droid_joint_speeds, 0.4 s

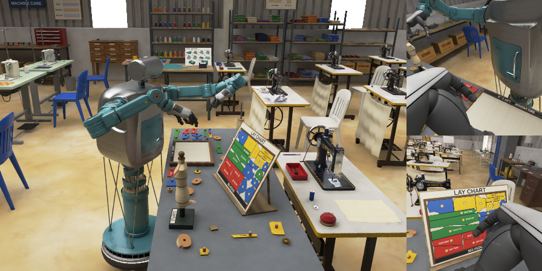R joints 104 70 -68 120 91 -63 67, 489 -199 335, 1 58 -81, 100 0 1, 41, tips 15 8 125, 15 85 126, 6 43 74. L joints 93 50 -60 80 133 -115 -35, 412 271 294, -51 4 -86, 9 100 -1, 37, tips 15 -11 124, 15 -83 125, 7 -43 74. Torso joints 257. Base. Camera 1249 -1662 854, -40 86 -33, 90 43 1

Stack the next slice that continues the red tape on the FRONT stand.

[0.00, 0.00, 0.00, 0.00, 0.00, 0.00, 0.00, 0.57, 0.000, 0.000, 0.000, 0.000, 0.000, 0.000, 0.000, 0.000, 0.000, 0.00, 0.00, 0.00, 0.00, 0.00, 0.00, 0.00, 0.61, 0.000, 0.000, 0.000, 0.000, 0.000, 0.000, 0.000, 0.000, 0.000, 0.000, 0.019, -0.190, -0.608]
